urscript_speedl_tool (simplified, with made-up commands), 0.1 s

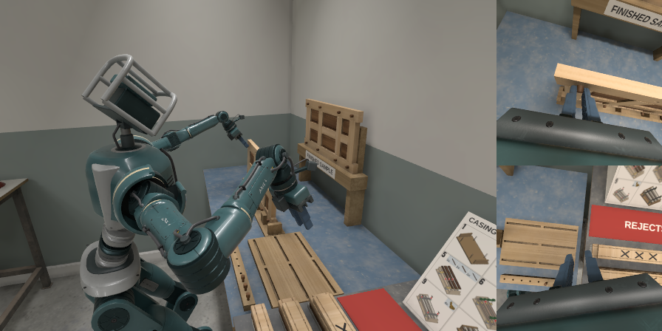R 136 395 661, 42 90 9, 50 -14 -86, 22. L -25 411 1531, 59 79 12, 21 -1 -98, 12. Base. Camera 692, -1 33 94, 100 3 0

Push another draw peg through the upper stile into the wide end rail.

right: speedl(in_tool([0.000, 0.000, 0.000, 0.00, 0.00, 0.00]), a=5)
right: rq_move(203)
left: speedl(in_tool([-0.029, 0.000, -0.022, 0.00, 0.00, 0.00]), a=5)
left: rq_move(255)
set_base([0.000, 0.000, 0.00])
